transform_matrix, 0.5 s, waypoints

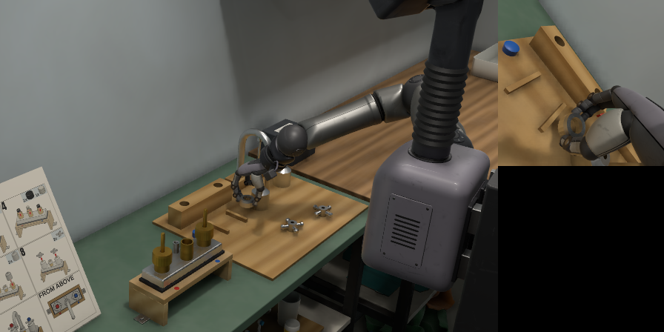R 512 -270 57, 0 0 -100, 100 -6 0, 28, tips 13 18 104, 20 59 105, 5 59 105, -8 34 51. Base. Camera -210 1127 928, 41 -79 -45, -87 -49 7
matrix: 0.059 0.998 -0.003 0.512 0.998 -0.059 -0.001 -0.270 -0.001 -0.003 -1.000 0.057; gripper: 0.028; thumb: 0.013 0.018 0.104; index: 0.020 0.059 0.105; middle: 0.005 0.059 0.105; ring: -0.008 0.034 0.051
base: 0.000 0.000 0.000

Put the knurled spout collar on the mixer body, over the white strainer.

matrix: -0.353 0.936 -0.002 0.500 0.936 0.353 0.000 -0.188 0.000 -0.002 -1.000 0.130; gripper: 0.013; thumb: 0.013 0.031 0.101; index: 0.019 0.052 0.104; middle: 0.005 0.053 0.103; ring: -0.008 0.034 0.049
